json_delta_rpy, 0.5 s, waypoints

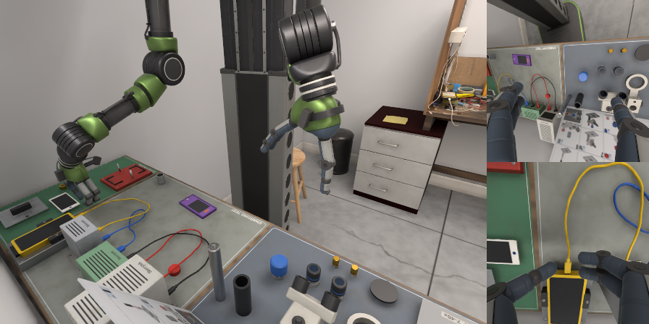R 414 -364 74, 0 0 -100, 6 100 0, 28, tips 0 -23 130, 12 22 131, -12 22 131. L 330 280 299, -5 -30 -95, 31 90 -30, 126, tips 0 75 145, 12 -74 147, -12 -74 147. Base. Camera 797 415 569, -77 -42 -48, -45 89 -5

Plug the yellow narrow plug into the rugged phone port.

{"right": {"position": {"x": -49.8, "y": 10.6, "z": 76.7}, "rotation": {"roll": 0.1, "pitch": 0.1, "yaw": 0.0}, "grip": 0.34, "thumb": {"thumb_x": 0.0, "thumb_y": -7.6, "thumb_z": -0.1}, "index": {"index_x": 0.0, "index_y": 8.0, "index_z": -0.1}, "middle": {"middle_x": 0.0, "middle_y": 8.0, "middle_z": -0.1}}, "left": {"position": {"x": 0.1, "y": 0.1, "z": 0.0}, "rotation": {"roll": 0.0, "pitch": -0.1, "yaw": 0.0}}, "base": {"forward": 0.1, "left": 0.0, "turn_left": 0.0}}
